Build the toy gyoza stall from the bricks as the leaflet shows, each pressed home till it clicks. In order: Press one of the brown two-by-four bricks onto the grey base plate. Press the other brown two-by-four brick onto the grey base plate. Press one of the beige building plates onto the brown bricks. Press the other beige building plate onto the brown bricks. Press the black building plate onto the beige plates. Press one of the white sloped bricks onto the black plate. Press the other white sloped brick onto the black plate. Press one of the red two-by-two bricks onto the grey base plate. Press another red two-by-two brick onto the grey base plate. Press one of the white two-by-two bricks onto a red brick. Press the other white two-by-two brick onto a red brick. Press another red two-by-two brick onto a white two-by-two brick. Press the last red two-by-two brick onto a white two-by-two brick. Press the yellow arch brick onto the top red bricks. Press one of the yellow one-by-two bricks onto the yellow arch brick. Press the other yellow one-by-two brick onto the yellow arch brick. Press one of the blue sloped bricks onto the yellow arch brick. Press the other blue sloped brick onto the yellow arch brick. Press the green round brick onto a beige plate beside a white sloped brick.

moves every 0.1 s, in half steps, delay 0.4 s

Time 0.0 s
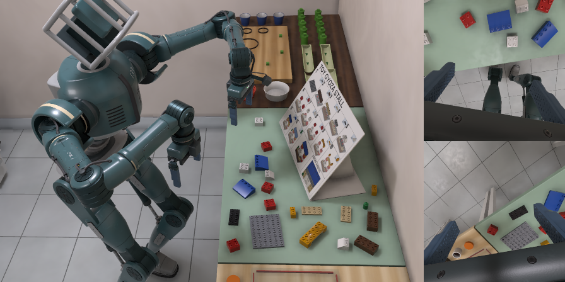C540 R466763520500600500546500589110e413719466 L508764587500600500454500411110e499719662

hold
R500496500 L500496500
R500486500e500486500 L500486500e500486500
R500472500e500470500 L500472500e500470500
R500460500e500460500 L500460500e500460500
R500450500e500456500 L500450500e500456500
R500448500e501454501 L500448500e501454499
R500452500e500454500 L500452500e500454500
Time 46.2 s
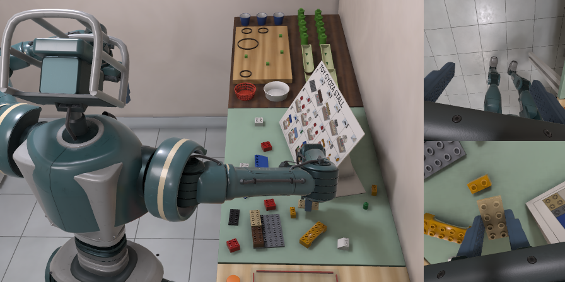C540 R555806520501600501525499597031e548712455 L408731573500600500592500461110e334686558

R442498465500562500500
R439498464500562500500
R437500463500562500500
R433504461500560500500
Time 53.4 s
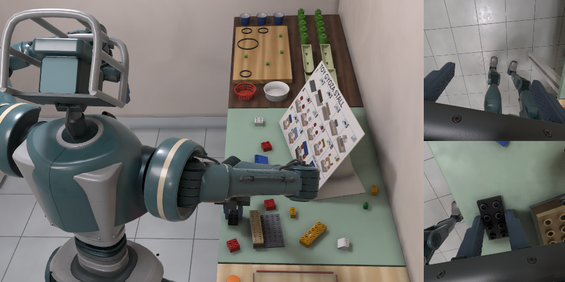C540 R497816520500600500599500487031e540726469 L407731573500600500592500461110e334686558

R538442464500486500500
R554458449500482500500e533452436
R559480446500484500500
R552496453499488501500
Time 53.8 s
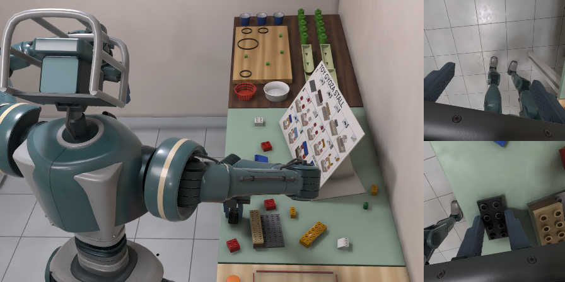C540 R497813519500600500599500488031e541725468 L408731573500600500592500461110e334686558

R539502463499492501500
R525504477499496499500
R512502489
hold
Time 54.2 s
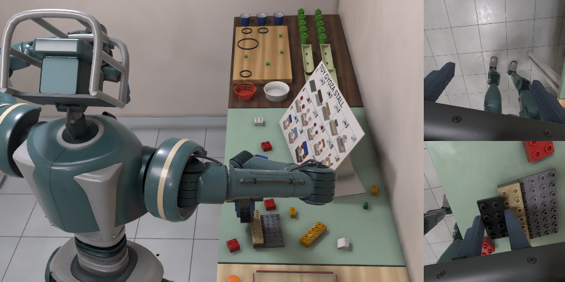C540 R507804510500600501600500499031e548715455 L408731573500600500592500461110e334686558

hold
R501510501501500501500
R503518500503498503500
R503516500
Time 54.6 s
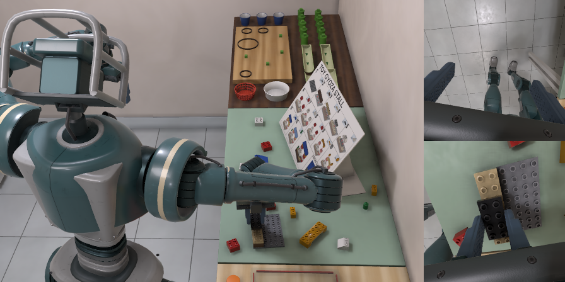C540 R513804504500600500600500503031e549713448 L408731573500600500592500461110e334686558

R503510500
R500508500
R499506501
hold
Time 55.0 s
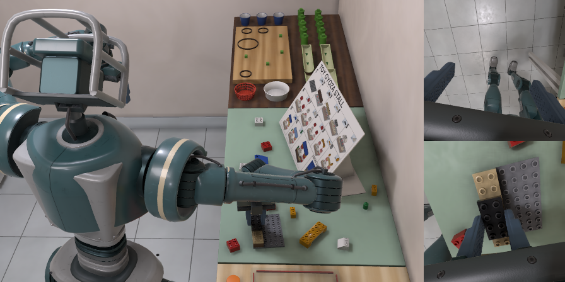C540 R513806504499600501600501503031e549714448 L408731573500600500592500461110e334686558

hold
R500500500
R499498499
hold
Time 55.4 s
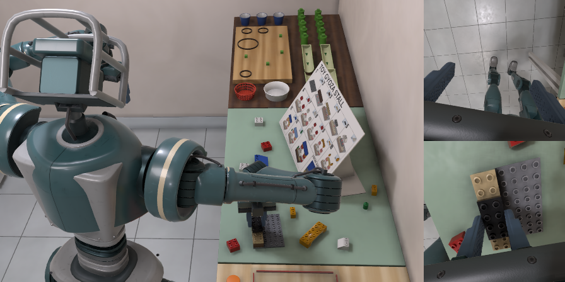C540 R514807504499600501600501503031e549714449 L408731573500600500592500461110e334686558

hold
R499502501
R499506501
hold
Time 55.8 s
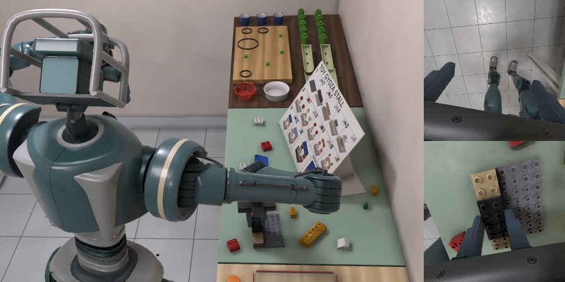C540 R514807504499600501600501504031e549714448 L408731573500600500592500461110e334686558

hold
R500508500
R500514500
R500522500
R500530500
R500528500
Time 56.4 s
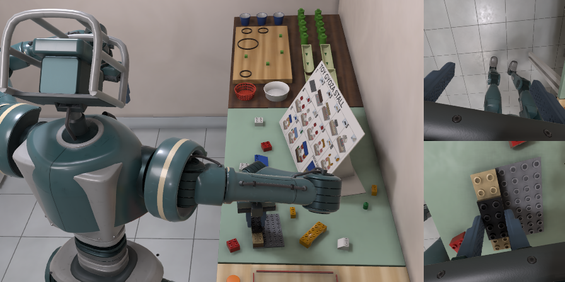C540 R513808504499600501600501503031e548714449 L408731573500600500592500461110e334686558

R500524500
R501516499
R501506499
R500502500
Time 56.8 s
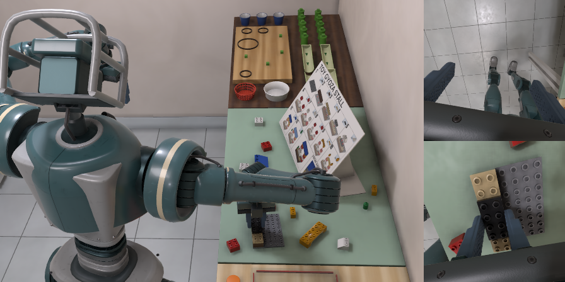C540 R513809504500600501600500503031e548715449 L407731573500600500592500461110e334686558

R500500500
hold
hold
R500500500500500500517
